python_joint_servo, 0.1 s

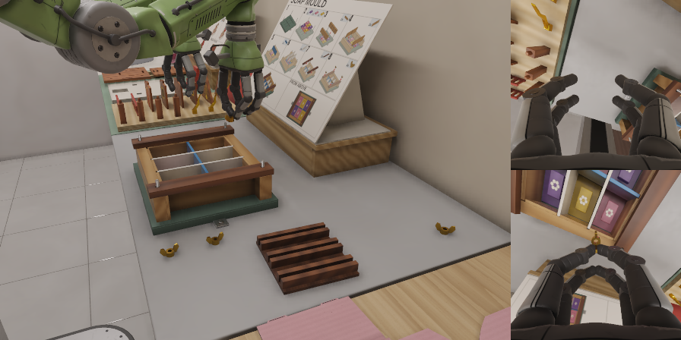R joints -25 22 22 65 127 141 36, 534 23 134, -2 1 -100, -42 91 2, 0, tips 18 -5 146, 18 7 147, -18 4 146, -18 -6 145. L joints 8 -20 66 62 127 138 -129, 469 255 135, 0 0 -100, 37 -93 0, 54, tips 19 35 146, 18 -35 146, -18 -35 147, -18 35 146. Torso joints 790. Base. Camera 256 -749 407, 33 83 -45, 93 -38 -1
right.servo_j([-0.443, 0.379, 0.385, 1.135, 2.210, 2.456, 0.631])
right.gripper.move(0.000)
right.move_thumb(0.018, -0.005, 0.146)
right.move_index(0.018, 0.007, 0.147)
right.move_middle(-0.018, 0.004, 0.146)
right.move_ring(-0.018, -0.006, 0.145)
left.servo_j([0.145, -0.350, 1.157, 1.079, 2.221, 2.413, -2.255])
left.gripper.move(0.054)
left.move_thumb(0.019, 0.035, 0.146)
left.move_index(0.018, -0.035, 0.146)
left.move_middle(-0.018, -0.035, 0.147)
left.move_ring(-0.018, 0.035, 0.146)
torso.move(0.790)
base.move(0.000, 0.000, 0.000)

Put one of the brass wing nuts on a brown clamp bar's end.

right.servo_j([-0.508, 0.508, 0.290, 1.057, 2.291, 2.352, 0.772])
right.move_thumb(0.018, 0.016, 0.134)
right.move_index(0.018, -0.024, 0.127)
right.move_middle(-0.018, -0.025, 0.126)
right.move_ring(-0.018, 0.022, 0.127)
left.servo_j([0.145, -0.351, 1.158, 1.080, 2.221, 2.414, -2.256])
left.gripper.move(0.055)
left.move_middle(-0.018, -0.036, 0.147)
left.move_ring(-0.018, 0.036, 0.146)
